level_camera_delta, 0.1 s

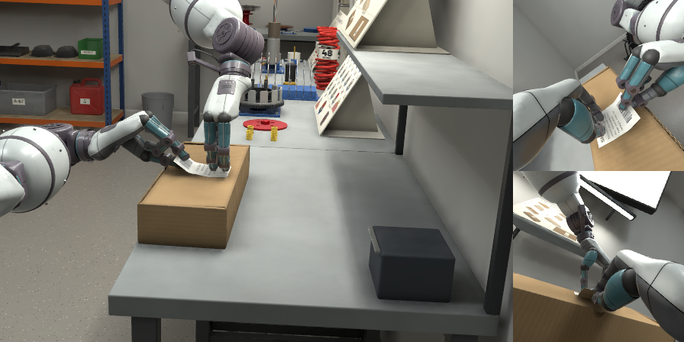R -145 380 1329, 86 50 -4, 48 -84 -24, 0, tips 21 50 153, 25 66 155, 9 54 84. L -62 381 1324, 0 100 0, 8 0 100, 7, tips 22 -44 153, 30 -72 154, 6 -72 155. Base. Camera 1221, 1 29 96, 100 -4 0

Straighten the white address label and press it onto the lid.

R500500500t501505499i501495498m500499500 L501502501500500500501t500500500i500500501m500500500 B500500500
